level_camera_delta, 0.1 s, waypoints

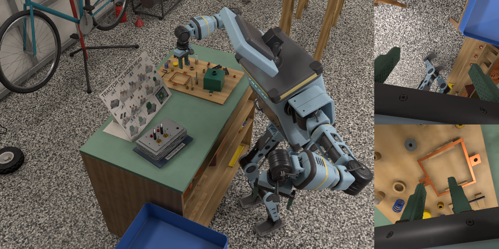R -66 1286 1800, 0 100 0, -65 0 -76, 36. L 265 1142 755, 0 100 0, -91 0 41, 110. Base. Camera 1399, -3 70 71, 100 4 0

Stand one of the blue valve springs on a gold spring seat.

R504508528500500500500 L499500500499500501500 B500500500
